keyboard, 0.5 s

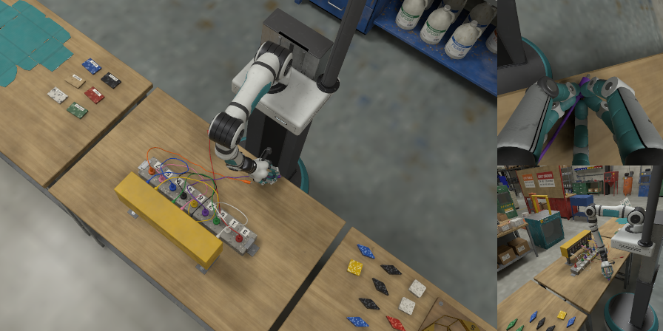R 221 1946 865, 69 72 7, -12 21 -97, 11, tips 0 -14 145, 13 -4 145, 8 11 145, -7 12 145, -12 -6 145. Base. Camera 1965, 5 90 42, 100 -6 0

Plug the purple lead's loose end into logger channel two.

> r9 x11 thumb 0 2 -1 index -3 1 -1 middle -2 -2 -1 ring 1 -2 -1 little 3 1 -1
